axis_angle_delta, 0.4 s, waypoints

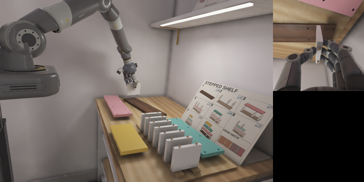R 703 357 158, 34 5 -94, -3 100 4, 8, tips 0 -17 175, 30 14 178, 0 14 178, -30 14 178. Base. Camera 122 -715 419, 48 84 -25, 88 -48 6

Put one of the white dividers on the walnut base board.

position: 1.7 5.6 0.2; rotation: 0.28 -0.14 0.95 1.7; gripper: 0.0; thumb: 0.0 2.8 -1.5; index: 0.0 -1.6 -0.6; middle: 0.0 -1.6 -0.7; ring: 0.0 -1.6 -0.6
base: 0.0 0.0 0.0
